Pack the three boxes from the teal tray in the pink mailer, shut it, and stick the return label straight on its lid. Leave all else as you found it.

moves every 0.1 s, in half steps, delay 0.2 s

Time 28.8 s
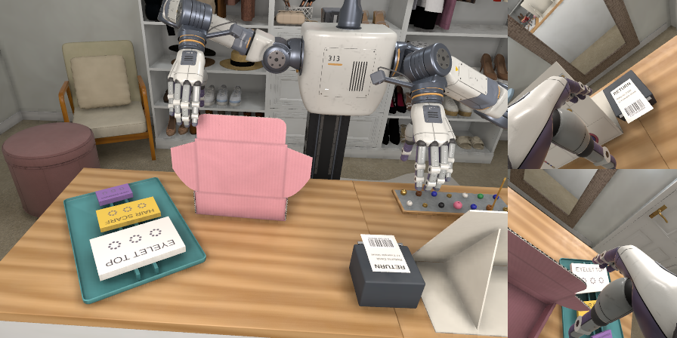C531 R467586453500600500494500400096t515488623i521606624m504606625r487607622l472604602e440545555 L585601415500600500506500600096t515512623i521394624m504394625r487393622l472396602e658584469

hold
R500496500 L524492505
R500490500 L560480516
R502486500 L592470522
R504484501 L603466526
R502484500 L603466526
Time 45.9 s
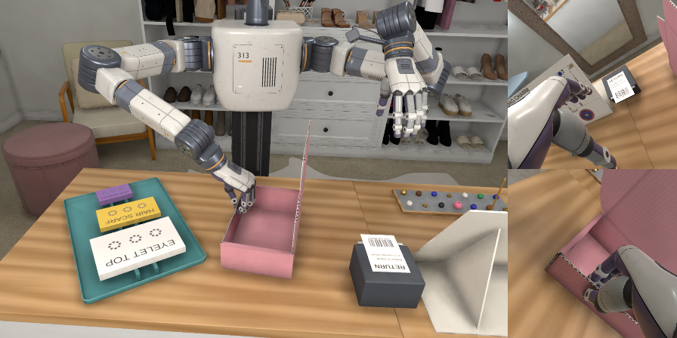C531 R493646443500600500600500498000t516540624i521552626m504550625r487548621l473548609e403570480 L577585440500600500492500600096t515512623i521394624m504394625r487393622l472396602e628580512

hold
hold
hold
Rt501527487i499480491m500495497
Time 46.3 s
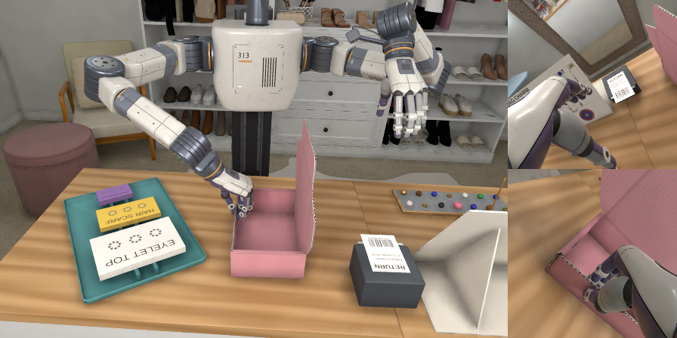C531 R491646438500600501599500515000t516540624i521552626m504550625r487548621l473548609e406576478 L577585440500600500492500600096t515512623i521394624m504394625r487393622l472396602e628580512

Rt501517494i500499499m500503500r500501500
Rt500484503i502528502m499529503r498513504l496508502
Rt499443495i502557494m499559496r495545503l490529503
Rt500428486i501572480m500567485r498568490l492556492
Rt498449484i499547481m501550480r501561483l500562477
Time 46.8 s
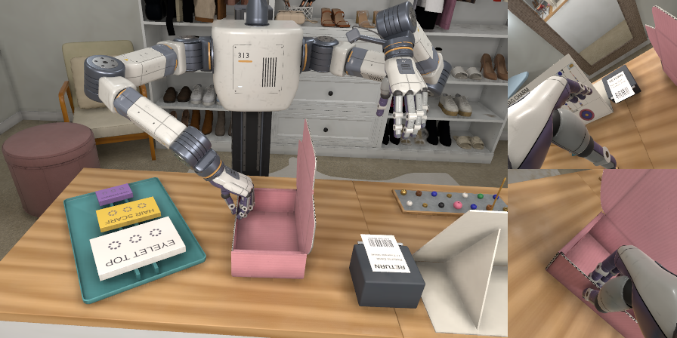C531 R491646438500600500599500515004t516540624i521559627m503559626r487552622l472550609e406576478 L577585440500600500492500600096t515512623i521394624m504394625r487393622l472396602e628580512

Rt499474485l505541478
Rt500490492i500506494r504512493l504521482
Rt501494495i500503497r502507494l503508491
R500488500t501502503i500496504m500495505r501498501l503500500
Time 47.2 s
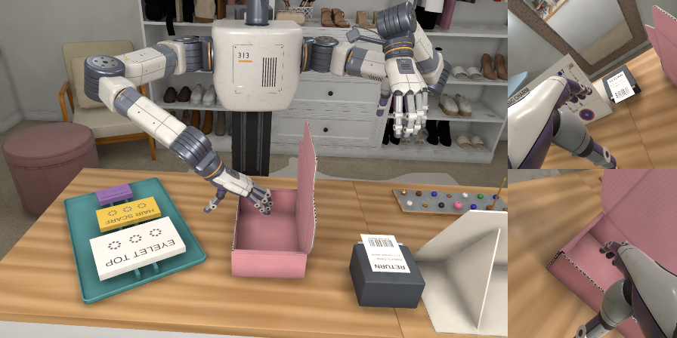C531 R491646438500600500599500515096t514470612i521626610m504628610r485624610l467617593e406576478 L577585440500600500492500600096t515512623i521394624m504394625r487393622l472396602e628580512

R500448500t500504504i500496504m500495504e497464504
R494410497498504500500t500504504i500495504m500495504
R477398489498514500500t500503501i500499500m500499500
R458412482500524500500t500499499i500499501m500499501r500500501
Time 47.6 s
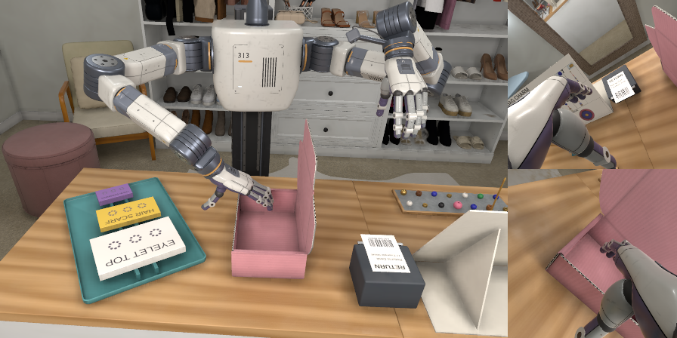C531 R491643438500600501599500515096t515468611i521625611m504626612r487625609l471621588e406573479 L577585440500600500492500600096t515512623i521394624m504394625r487393622l472396602e628580512

R443442474502534500500t500500499
R437466471500538500500t500504502i500497502m500498501e457472535
R434480469500542500500t500501501i500499501m500499501e459476535
R434482469500542500500t500502501i500498501e461480535
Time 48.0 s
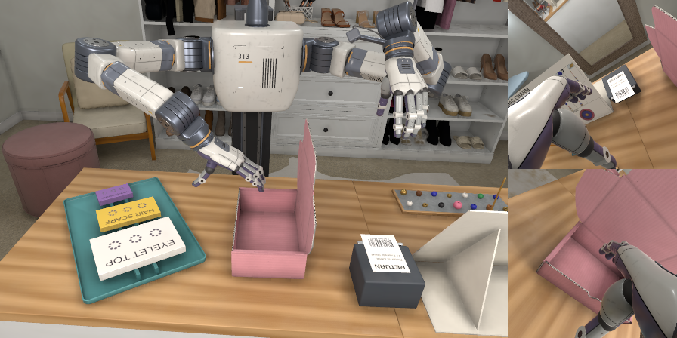C531 R485626435500600500600500501096t515469611i521624612m504625613r487624610l471620589e399565484 L577584440500600500492500600096t515512623i521394624m504394625r487393622l472396602e628580512

R435488471500540500500t500496498i500501499e465486534
R434494469500540500500t500499499i500499500
R434504469500540500500t500503502i500498501m500499500
R434512469500542500500t500507505i500496503m500498501
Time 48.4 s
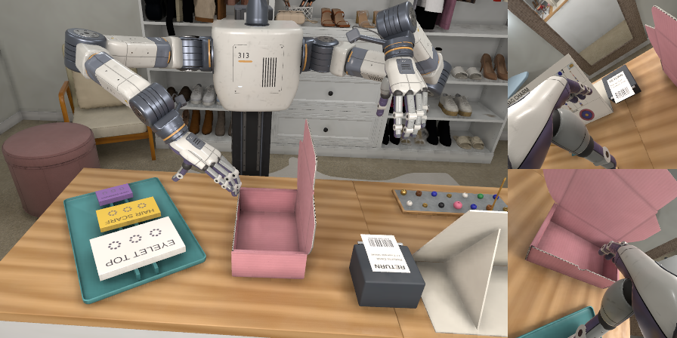C531 R472622429500600500596500473096t515471612i521622613m504624614r487624610l471620589e392561490 L577585440500600500492500600096t515512623i521394624m504394625r487393622l472396602e628580512

R434520469498542500500t500506504i500497502
R434528469498542500500t500495497i500503498m500501500e479498523
R434534469498540500500t500494496e483498518
R434540469500540500500t500495497e486504514
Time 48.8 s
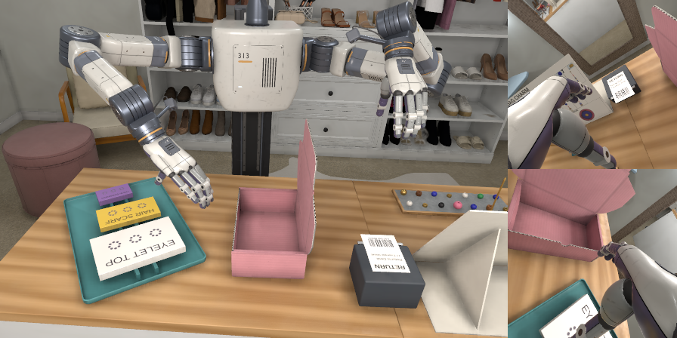C531 R459624423501600500585499448096t515476616i521619615m504622614r487624610l471620589e386561496 L577585440500600500492500600096t515512623i521394624m504394625r487393622l472396602e628580512

R434546469500540500500e484518514
R434550469500540500500e487524510
R435552471498540500500e487532508
R443544474498536500500
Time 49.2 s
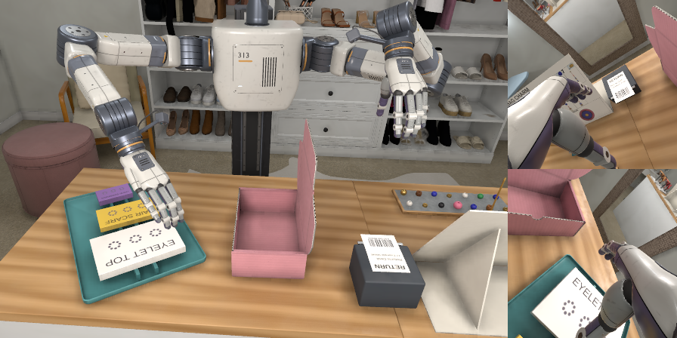C531 R446632417501600499568499427096t515470612i521623612m504624614r487624610l471620589e383562498 L577585440500600500492500600096t515512623i521394624m504394625r487393622l472396602e628580512

R464526483498524500500
R487508492
hold
hold
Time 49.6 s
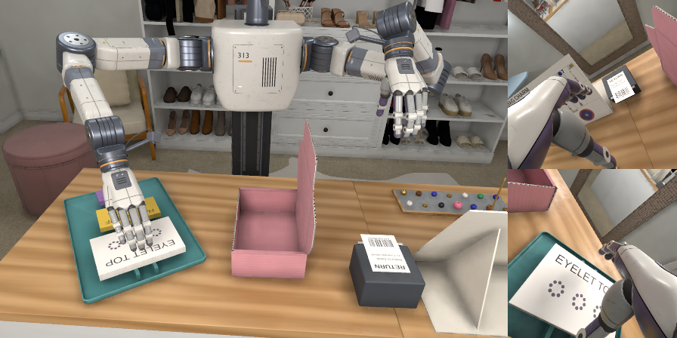C531 R435640412501600499549498413096t515470612i521623612m504624614r487624610l471620589e381567500 L577585440500600500492500600096t515512623i521394624m504394625r487393622l472396602e628580512

R500518500
R500536498
R501546496
R501542496
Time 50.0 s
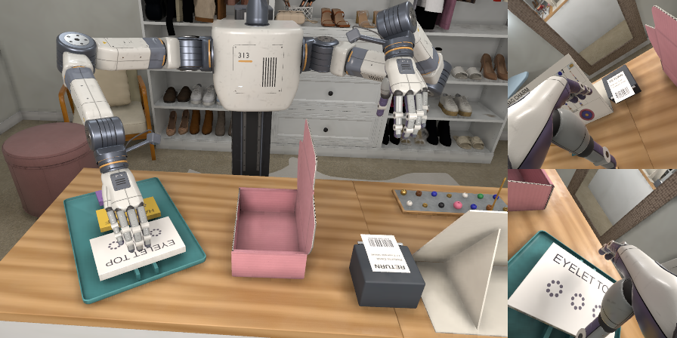C531 R435641411501600498549498413096t515470612i521623612m504624614r487624610l471620589e382567499 L577585440500600500492500600096t515512623i521394624m504394625r487393622l472396602e628580512

R500536498
R500530500
R500526500
R500524500
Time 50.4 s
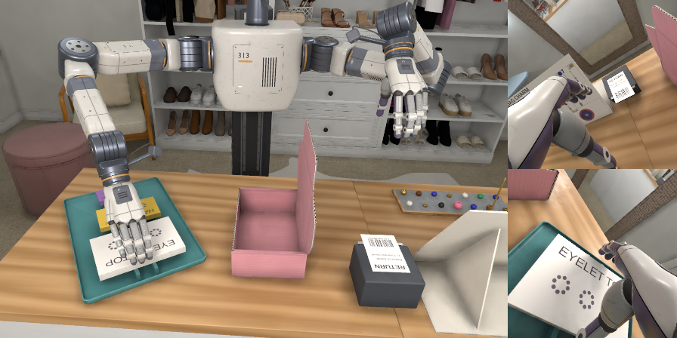C531 R435649411501600498549498413096t515470612i521623612m504624614r487624610l471620589e383570497 L577585440500600500492500600096t515512623i521394624m504394625r487393622l472396602e628580512

R500518500
hold
hold
hold
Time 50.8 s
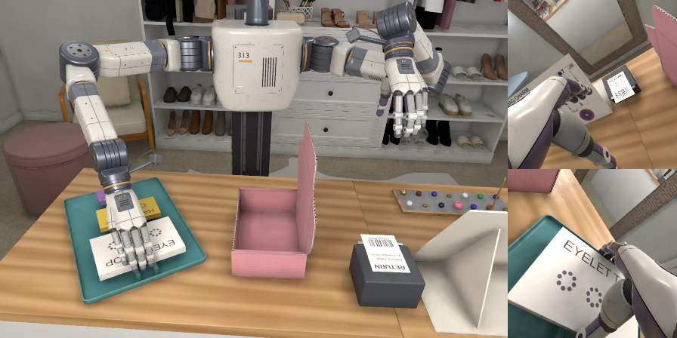C531 R435654411501600498549498413096t515470612i521623612m504624614r487624610l471620589e384572496 L577585440500600500492500600096t515512623i521394624m504394625r487393622l472396602e628580512

Rt500507505i500490508m500488508r500487509l501489510
Rt500512508
Rt500509506i500488508m500488508r500487508l501488509
Rt500502500i500498500m500502498r500498501l500498501
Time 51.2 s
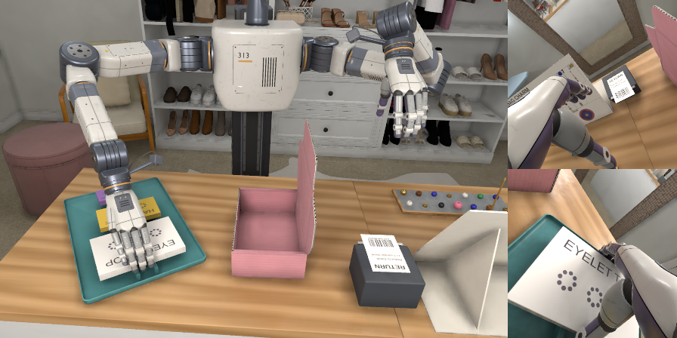C531 R435654411501600498549498413096t515472614i521619616m504618619r487618615l471615595e384572496 L577585440500600500492500600096t515512623i521394624m504394625r487393622l472396602e628580512

Rt500507502i500495501m500501497
Rt499515505i500493501m500500497r501501499
Rt499514506i500492503m500497500r501497501
Rt499514505i500488505m500493503r500495502l500497502
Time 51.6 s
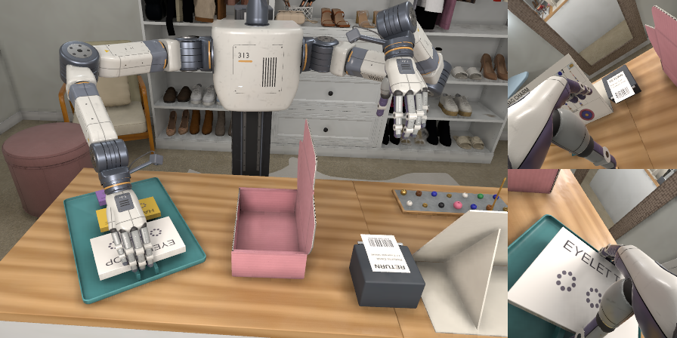C531 R435654411501600498549497413096t516474616i521617617m504616619r487615618l472609599e383572496 L577585440500600500492500600096t515512623i521394624m504394625r487393622l472396602e628580512

Rm500492504
Rt500514504i500488505l500497502
Rr500496501
R500496502
R502468500
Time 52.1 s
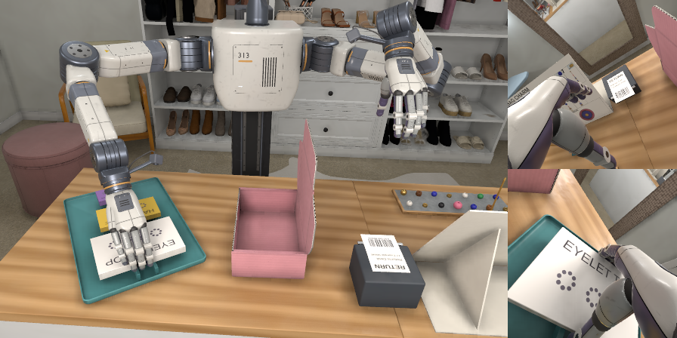C531 R435654411501600498549497413096t515479618i521615618m504614621r487614618l472607600e383572496 L577585440500600500492500600096t515512623i521394624m504394625r487393622l472396602e628580512

R506436501502496500500t497511504i500487505e495474509
R528412504500486500500e499468504
R551410509500476502500e506470497
R575418512500466502500e516474486
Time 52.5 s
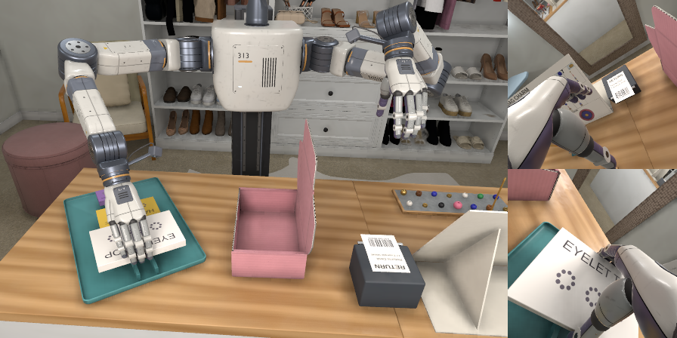C531 R435649411501600498549498413096t516480618i521615618m504614621r487614618l472606600e383570498 L577585440500600500492500600096t515512623i521394624m504394625r487393622l472396602e628580512

R585430513502462500500
R595444517502458500500
R597456517502458500500
R598474519500456500500e539496463
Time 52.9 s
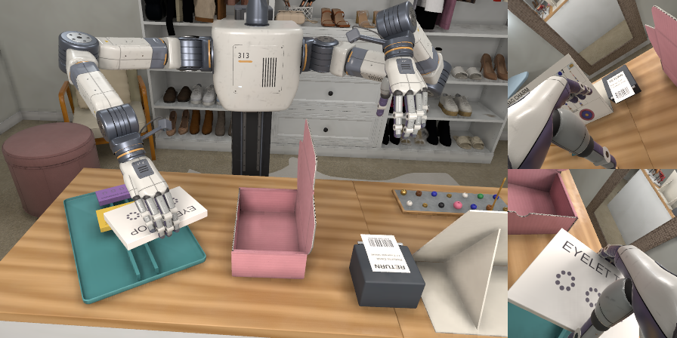C531 R450631413501600499568499427096t515479618i521615619m504614621r487614618l472606600e385565496 L577585440500600500492500600096t515512623i521394624m504394625r487393622l472396602e628580512

R597484517500458500500
R599492517500458500500
R599496517502458500500
R598498519502458500500t497512503i499489504m501494501r501497501e558510457
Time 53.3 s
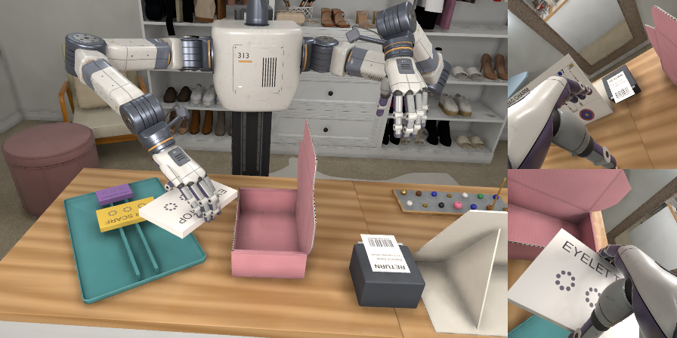C531 R467626417500600499585499447096t515479618i521615619m504614621r487614618l472606600e392564489 L577585440500600500492500600096t515512623i521394624m504394625r487393622l472396602e628580512

R600500519500458498500e564512456
R604506520499460494500e564518460
R610516523499462490500
R606530524498468484500t498509503i499488505m501493502
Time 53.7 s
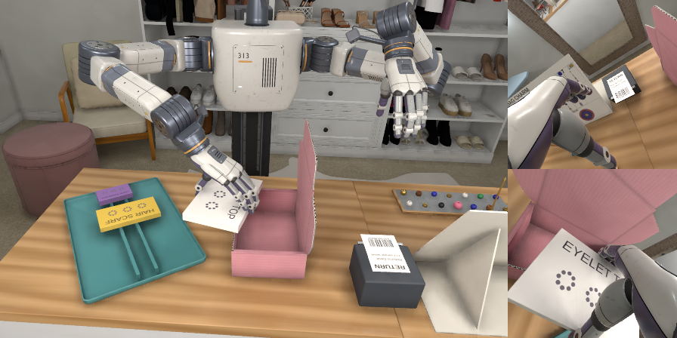C531 R488626421501600500597499476096t515480618i521615618m504614621r488614617l472606600e404566480 L577585440500600500492500600096t515512623i521394624m504394625r487393622l472396602e628580512

R598540525497476477500
R562530516498486482500
R527512508
hold
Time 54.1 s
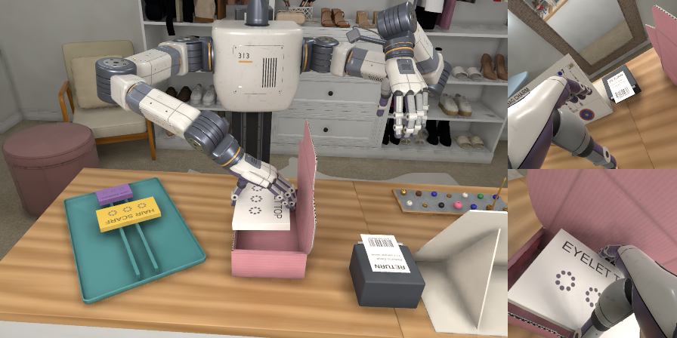C531 R507631425510599500599490495096t515480618i521616619m504614621r488614617l472606600e415575474 L577585440500600500492500600096t515512623i521394624m504394625r487393622l472396602e628580512

hold
hold
R502520500e504500497
R504538501e511512495
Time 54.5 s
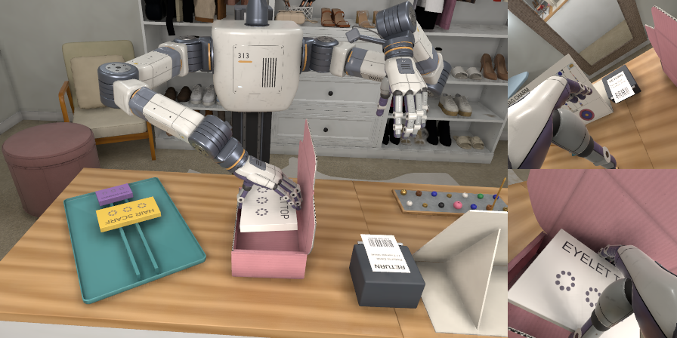C531 R511633426514599500599486497096t515479618i521616619m504614621r488614617l472606600e416578474 L577584440500600500492500600096t515512623i521394624m504394625r487393622l472396602e628580512

R504548501 Le500502500
R502546500
R500546500
R500542498t499509503r500496501
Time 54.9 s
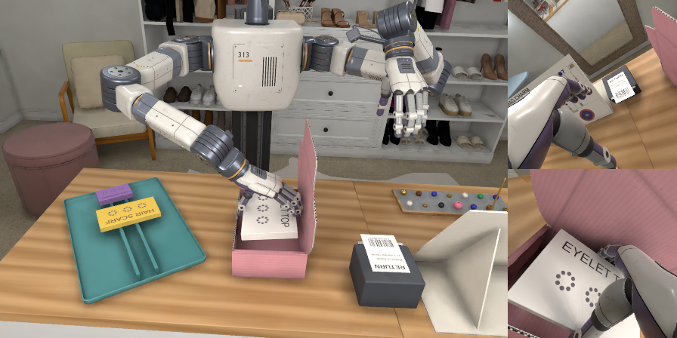C531 R511638426514599500599486497096t515479618i521616619m504614621r488614617l472606600e417580473 L577584440500600500492500600096t515512623i521394624m504394625r487393622l472396602e628580512

R498546500
R500546500e508520499
R500540500
R500534500500498502500
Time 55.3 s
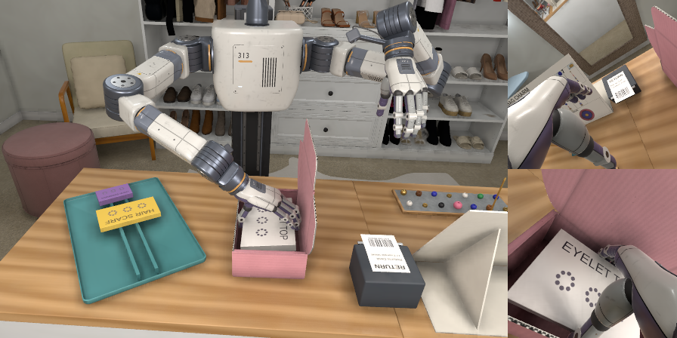C531 R511647426514599500599486497096t515479618i521615619m504614621r488614617l472606600e418586473 L577585440500600500492500600096t515512623i521394624m504394625r487393622l472396602e628580512

R498530502
R500524502499500504500
R500514500
hold
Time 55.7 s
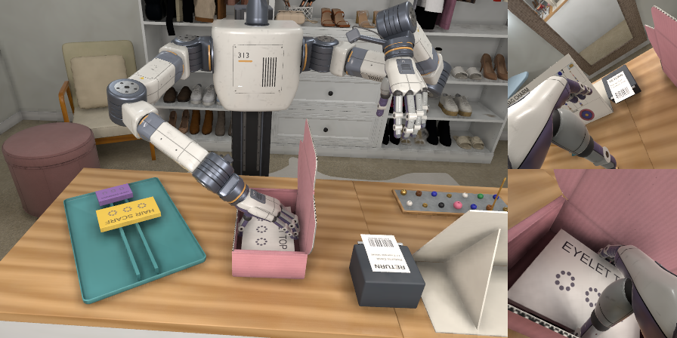C531 R511655426513599500599487498096t515479618i521615619m504614621r488614617l472606600e420589473 L577585440500600500492500600096t515512623i521394624m504394625r487393622l472396602e628580512

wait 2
Rt502507503i500491504m500494502r500498501
Rt498502501i500497501m500498501r500499500
Rt500499499i500501499m500501499r500501499l500501499
Rt499497498i500503498m500503497r500503498l500503498
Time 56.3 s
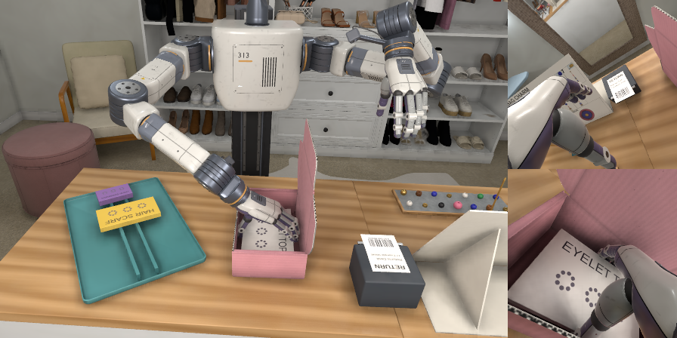C531 R511656426512599500599488497096t516479618i521616619m504613621r488614617l472606600e421589473 L577585440500600500492500600096t515512623i521394624m504394625r487393622l472396602e628580512

Rt500495497i500504497m500505496r500504497l500506496
Rt502494497i500504497m500507495r500505496l500509493
Rt498494496m500508495r500504497l500508494
Rt498493495m500507495
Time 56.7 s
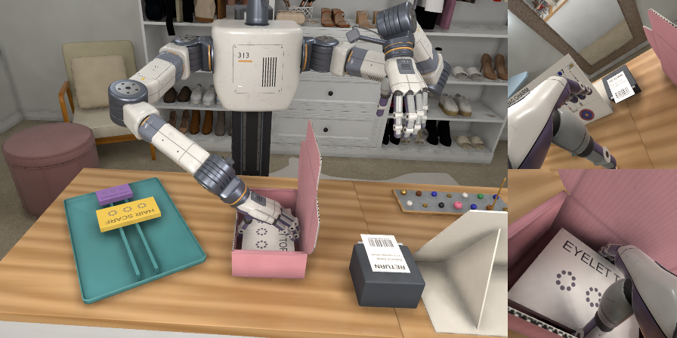C531 R511657426512599500599488497096t516477617i521619617m504615620r488616616l472609599e420590473 L577585440500600500492500600096t515512623i521394624m504394625r487393622l472396602e628580512

Rt498492494m500507496
Rt500490494i499501499m500507496
Ri499499500m500504498r500497503l500497503
Rt502495498i499497502m500501500r500494505l500495505
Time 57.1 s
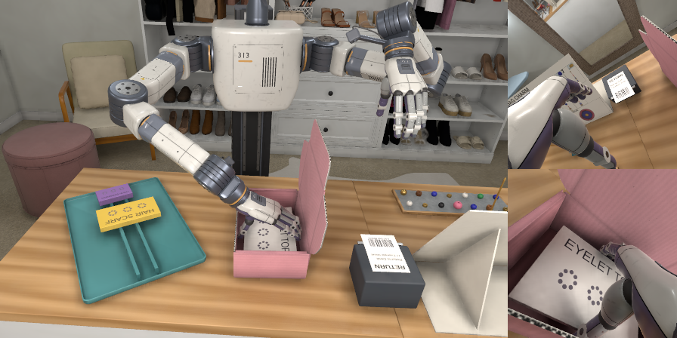C531 R511656426512599500599488497096t513478617i522621615m504619617r487621612l471618592e420590473 L577585440500600500492500600096t515512623i521394624m504394625r487393622l472396602e628580512

Rt502501500i499494503m500499500r500495504
Rt502506502i500493503m500498500r500498501
R498498502501500494500t501512504i500492503m500498500r500497501
R496490503501500480500t500510505i500494503
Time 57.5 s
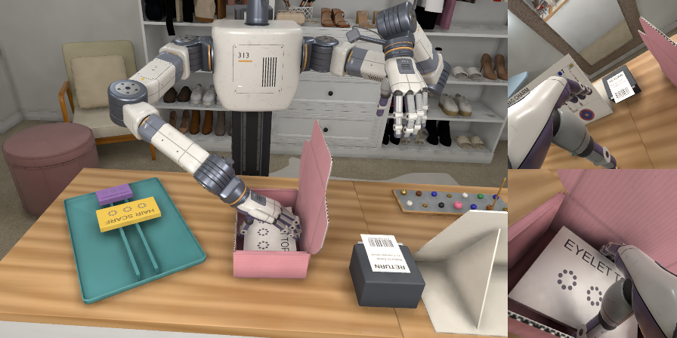C531 R511656426512599500599488497096t514477617i521620615m504619617r487619615l471614595e420590473 L577585440500600500492500600096t515512623i521394624m504394625r487393622l472396602e628580512

R494478501498500471500t499510504i500493504m500496502r500499500l500498502
R494470501498500469500t499508503i500494503
R494462499499500476500t500505502i500495503m500498502r500501500
R498454500500500482500t500502501i500497502r500501499e479500509
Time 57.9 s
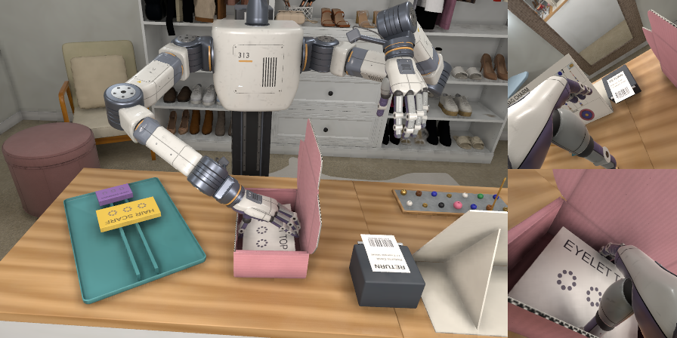C531 R511654426523597500597477498096t514479618i521618616m504617617r487618615l471612597e416594475 L577585440500600500492500600096t515512623i521394624m504394625r487393622l472396602e628580512

R500444500500500488500t500500499i500498501m499500500r500499500
R500434500t500499499i500499500
R500428500t500499499m500501499r501500500
R502428500t500498499r500501500
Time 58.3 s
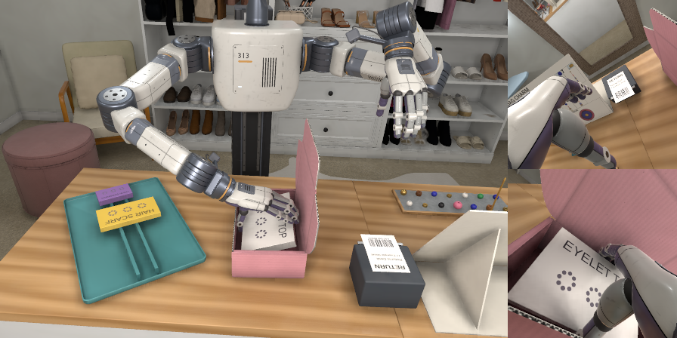C531 R511647426535594499594465498096t514478617i521618617m504617619r487618615l472610599e412595478 L577585440500600500492500600096t515512623i521394624m504394625r487393622l472396602e628580512

R500442500t500498499i500499501e494466497
R500468500t500498499e499474496
Rt501499500i500501500m500501500r500501499l501505496e500490498
hold
